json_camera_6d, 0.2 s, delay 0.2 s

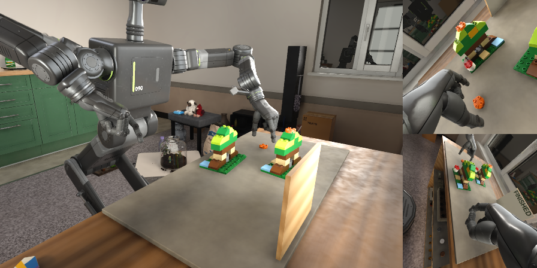R -215 24 653, 0 95 30, 95 -9 30, 0, tips 33 78 94, 29 110 121, 5 41 64, -10 37 59, -22 38 55. L 238 7 1004, -1 95 31, -61 -25 75, 53, tips 15 -1 126, 15 -95 126, 6 -44 74, -10 -40 66, -21 -39 60. Base. Camera 1117, 1 -95 -31
{"right": {"position": [-0.215, 0.024, 0.653], "rotation": [-0.316, -0.290, 0.904, 0.949, -0.091, 0.302], "gripper": 0.000, "thumb": [0.033, 0.078, 0.094], "index": [0.029, 0.110, 0.121], "middle": [0.005, 0.041, 0.064], "ring": [-0.010, 0.037, 0.059], "little": [-0.022, 0.038, 0.055]}, "left": {"position": [0.238, 0.007, 1.004], "rotation": [-0.789, 0.185, -0.586, -0.614, -0.247, 0.750], "gripper": 0.053, "thumb": [0.015, -0.001, 0.126], "index": [0.015, -0.095, 0.126], "middle": [0.006, -0.044, 0.074], "ring": [-0.010, -0.040, 0.066], "little": [-0.021, -0.039, 0.060]}, "base": [0.000, 0.000, 0.000]}

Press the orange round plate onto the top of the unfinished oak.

{"right": {"position": [-0.215, 0.024, 0.653], "rotation": [-0.316, -0.289, 0.904, 0.949, -0.092, 0.302], "gripper": 0.000, "thumb": [0.033, 0.078, 0.094], "index": [0.029, 0.109, 0.121], "middle": [0.005, 0.041, 0.064], "ring": [-0.010, 0.037, 0.059], "little": [-0.022, 0.038, 0.055]}, "left": {"position": [0.238, 0.007, 1.004], "rotation": [-0.789, 0.185, -0.586, -0.614, -0.247, 0.750], "gripper": 0.071, "thumb": [0.015, 0.012, 0.123], "index": [0.015, -0.105, 0.125], "middle": [0.006, -0.044, 0.074], "ring": [-0.010, -0.040, 0.065], "little": [-0.021, -0.039, 0.060]}, "base": [0.000, 0.000, 0.000]}
